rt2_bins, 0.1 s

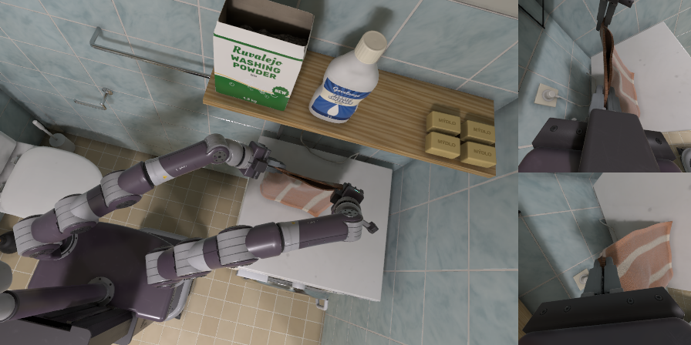R 405 -667 1166, 67 -17 -72, -70 19 -69, 8. L 417 -449 1174, 17 -83 -52, -79 20 -58, 9. Camera 80 -358 2062, 32 -4 -95, 22 -97 11

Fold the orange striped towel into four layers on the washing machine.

0 115 129 132 128 131 128 232 113 128 131 131 142 131 234
